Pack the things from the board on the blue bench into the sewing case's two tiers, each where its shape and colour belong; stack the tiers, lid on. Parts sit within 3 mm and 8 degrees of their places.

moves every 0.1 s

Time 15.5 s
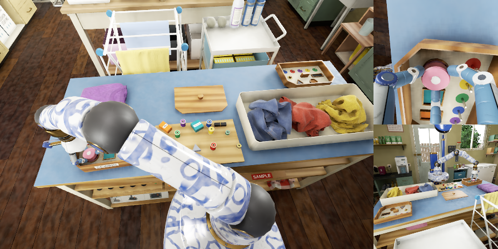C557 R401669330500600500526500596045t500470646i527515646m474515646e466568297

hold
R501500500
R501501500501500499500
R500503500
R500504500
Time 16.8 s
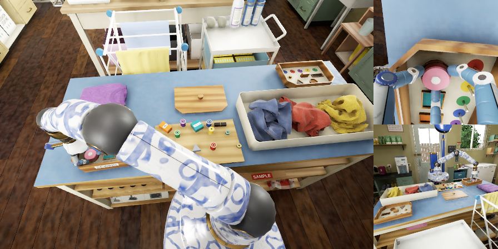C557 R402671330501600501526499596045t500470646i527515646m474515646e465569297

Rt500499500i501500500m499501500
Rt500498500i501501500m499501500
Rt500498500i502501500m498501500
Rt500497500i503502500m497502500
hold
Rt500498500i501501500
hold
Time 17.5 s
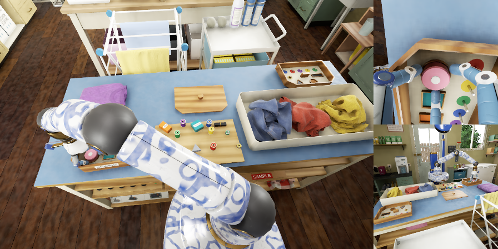C557 R402671330501600501526499596055t500464647i531518646m469518647e465569297

hold
hold
R500489500t500506500i495498500m505497500
R502478500t500511500i491495500m509495500
R512468503500502500500t500503499i496498499m504497499
R526467507500505500500t500501500i500499500m501499500
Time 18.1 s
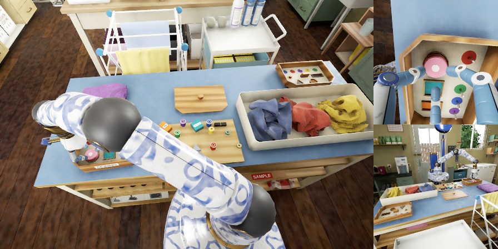C557 R405662331500600501528499596042t500471646i525515646m475514646e468564296

R542474512499508500500t500503500i497498500m503498500
R553486515499510500500t500504499i497498499m504498499
R558494517500512499500t500501500i499500500m501499500
R559498517500513499500t500500501i500500501m501500500
R560499516500514499500t500503500i496498500m504498499
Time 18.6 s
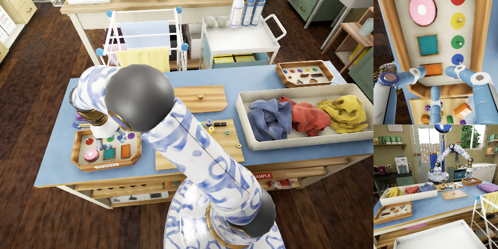C557 R432656339500600501547500588038t500473647i524514646m477513646e483547297

R560500517499514500500t500501500i499500500m501500500
R560500517499515500500t500502499i498499499m502499499
R559500517500515499500t500500501i500500501m499501501
R559500517500514499500i500500501
R559501517500514499500
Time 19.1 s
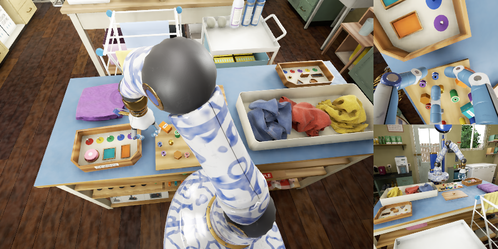C557 R463656347499600500568500573035t500475647i522513647m478513647e497538298

R559504517500513499500
R557507516500512499500
R548513513500509500500
R537517510500507500500
R522517506500505499500
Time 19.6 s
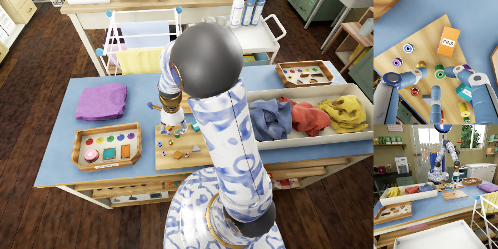C557 R488663353499600500580501560035t500475647i522513647m478513647e506537303

R511514503
R503508501
hold
hold
hold
R502507501
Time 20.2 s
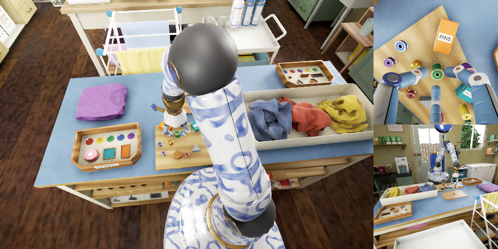C557 R489665354500600500580500559035t500475647i522513647m478513647e505538306

R503515502
R502516501
R501512500
R500506500
R500502500
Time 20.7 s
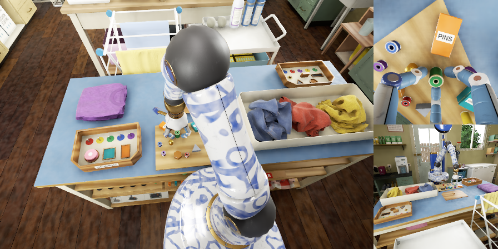C557 R490672354500600500580500559035t500475647i522513647m478513647e503542310

hold
hold
Rt500507500i495497500m504497500
hold
Rt500507500i495497500m505497500
Rt500507500i495497500m505497500
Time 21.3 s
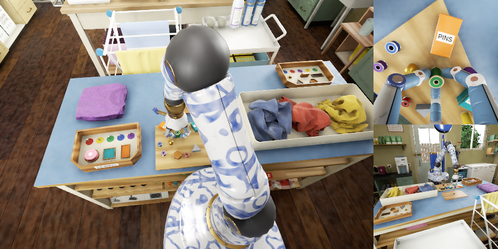C557 R490672354500600500580500559024t500482647i518510647m482510647e503542310

Rt500507500i495497500m505497500
Rt500503499i498498499m502499499
Rt500505497i493496496m506497497
Rt500508495i489493493m510494494
Rt500510495i487492493m512493494
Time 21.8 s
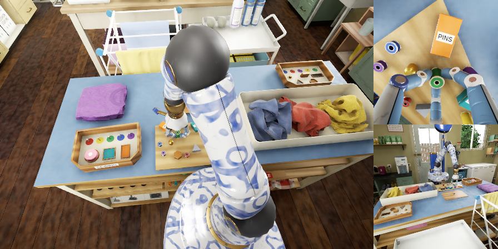C557 R490672354500600500580500559020t500484647i516510647m484510647e503542310

hold
hold
Ri488493494
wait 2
R500489500
R499476500
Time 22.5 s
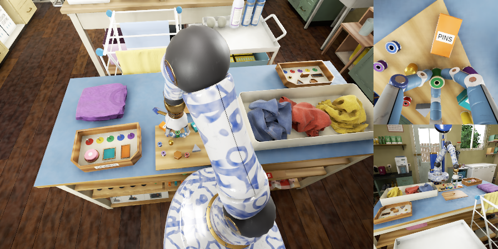C557 R490670354500600500580500559019t500485647i516510647m484509646e504541309

R492462499500495500500
R481456498500490500500
R464463498500484500500
R449475497499479500500
R440488497499475500500
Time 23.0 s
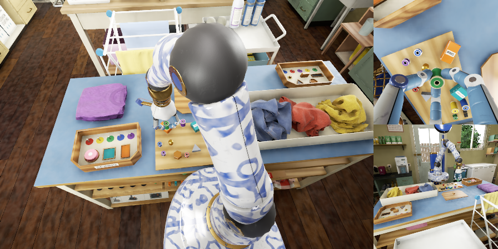C557 R476652354500600500566500575019t500485647i516510647m484509646e505535300

R437494496500473500500
R437498495500472501500
R436500495500471501500
R437501496500471501500
R437501496500472501500
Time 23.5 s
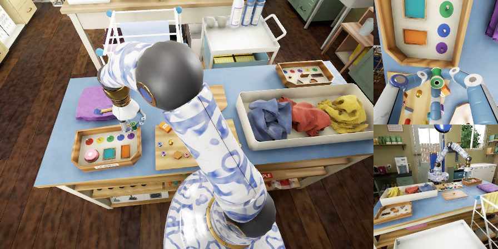C557 R444651352500600500521500598019t500485647i516510647m484509646e492544303

R439504496500475501500
R441509497500477502500
R452517498500482502500
R466524498500487501500
R483523499500493501500
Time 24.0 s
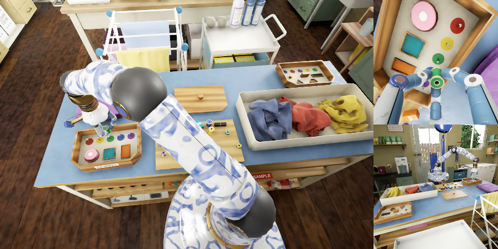C557 R417657350500600499485501599019t500485647i516510647m484509646e478560309

R495518500
R501509501
R501503500
hold
hold
hold
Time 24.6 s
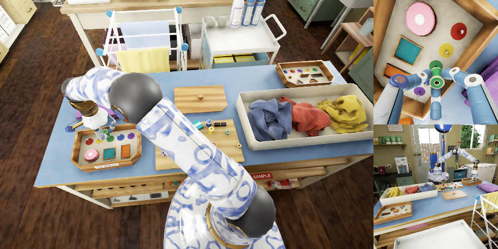C557 R416662350499600499483501598019t500485647i516510647m484509646e476563310

hold
R501501500
R502502500501500499500
R502504500
R501505499
R500505500
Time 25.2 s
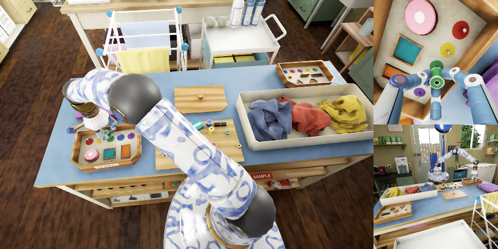C557 R416664350500600500483500598019t500485647i516510647m484509646e476563309

R500505500
R500505500
R500505500
R500505500
R500505500
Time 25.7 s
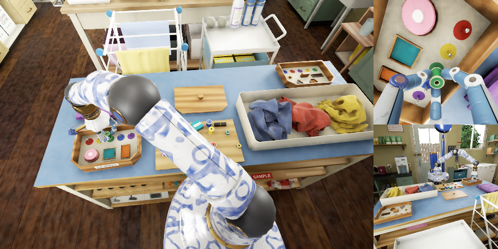C557 R416667350500600500483500598019t500485647i516510647m484509646e475564310

R500505500
R500505500
R500506500
R501506500
R501504500
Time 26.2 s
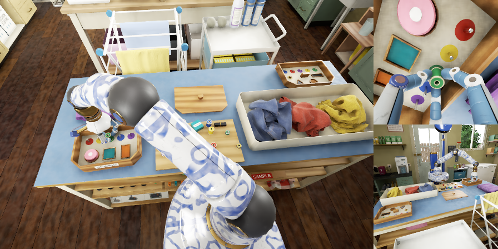C557 R416670350500600500483500598019t500485647i516510647m484509646e474566310

hold
R500500500
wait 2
Rt500505498i494496497m506497497
Rt500499500i499500500m501500500
Ri501500500m499500500
Rt500498500i501501500m499501500
Rt500498500i502501500m498501500
Rt500498500i502501500m498501500
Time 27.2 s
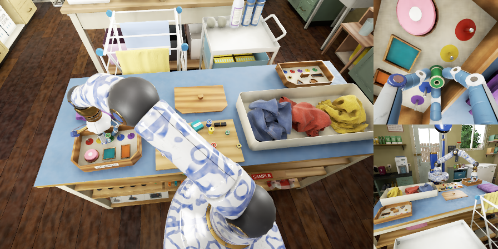C557 R416670350500600500483500598024t500482647i518511647m482511647e474566311

Rt500491500i507504500m493504500
Rt500488500i508505500m491505500
Rt500490499i506503499m493504499
Rm497502500
hold
hold
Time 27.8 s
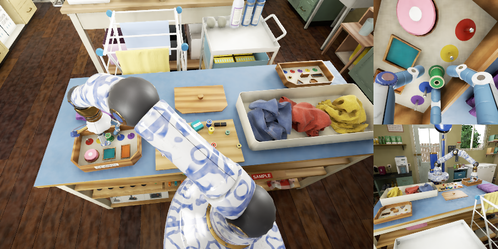C557 R416670350500600500483500598044t500470646i526515646m474515647e474566311

hold
R500499500
R500494500
R500485500
R507476501501498500500
R520470504501494500500
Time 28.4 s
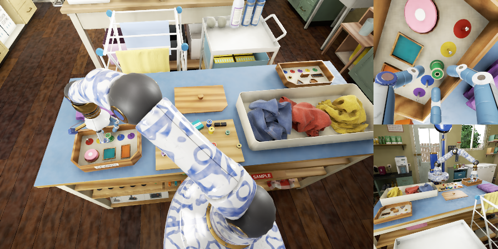C557 R418663351500600501481499598044t500470646i526515646m474515647e476563309

R535472507500490500500
R548482510500485500500
R555492512500482499500
R558497512500480499500
R559499512499479499500
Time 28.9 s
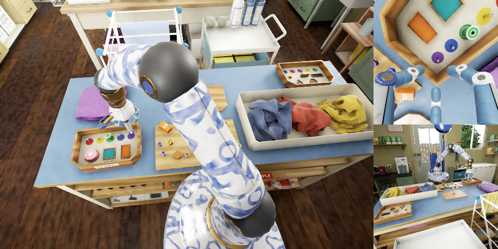C557 R444657356500600501453499588044t500470646i526515646m474515647e492548311

R558500512499479500500
R558502512500479499500
R556506512500480499500
R550510510500483499500
R541515509500487499500
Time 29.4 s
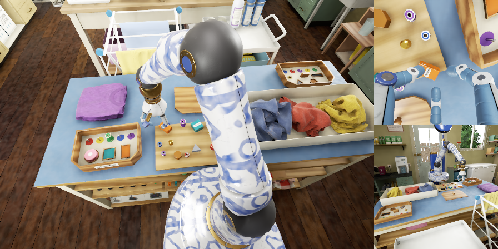C557 R472660361500600500426500567044t500470646i526515646m474515647e509542314

R528517505500491499500
R515516503500495500500
R505511501500498500500
R501505500
hold
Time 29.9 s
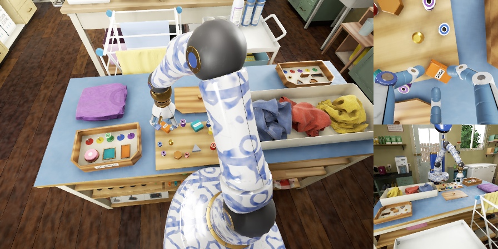C557 R478666362500600500421500562044t500470646i526515646m474515647e511543318

hold
hold
R500508501
R500516502
R500518502
R500513501
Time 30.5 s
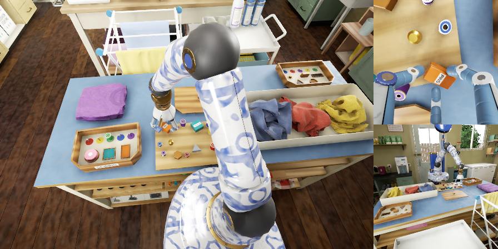C557 R478671363500600500421500562044t500470646i526515646m474515647e510546320

R500507500
hold
hold
hold
Rt500508500i496497501m504497501
R500500500500499500500
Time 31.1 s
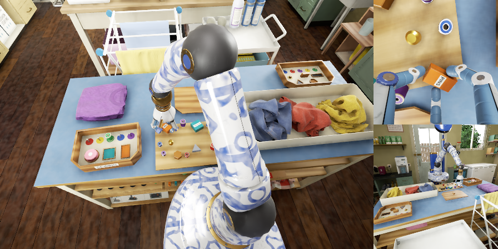C557 R478672363500600500421500562039t500473646i524514647m476514647e509547321

Rt500506500i496498501m505497501
Ri495497500m506496499
Ri494497500m507496499
Rt500501500m507496498
Ri493498499
Rt500503500i492498499m507497498
